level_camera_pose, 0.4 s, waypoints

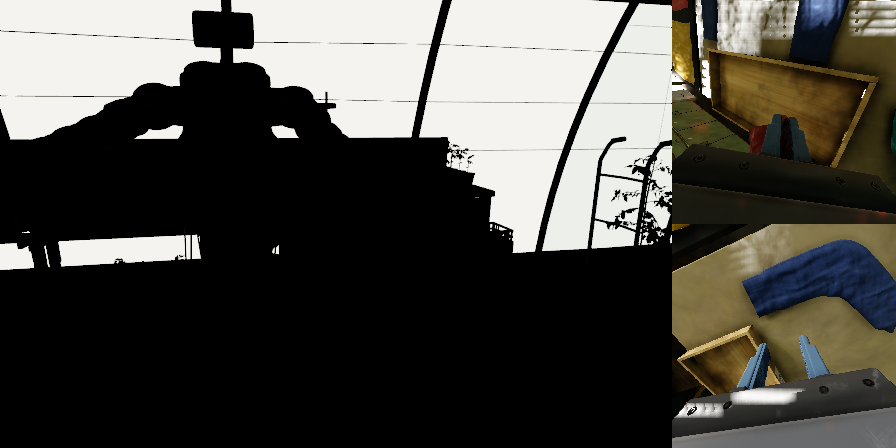R -602 334 945, 5 100 1, -10 0 99, 42. L -221 356 886, -54 83 -12, 81 56 17, 10. Base. Camera 1282, 0 23 97, 100 -1 0
R350583486505600501490500599042 L445589472446583488581556517010 B500500500

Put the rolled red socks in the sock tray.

R347585484500600500482500598042 L442592469444581485578559522008
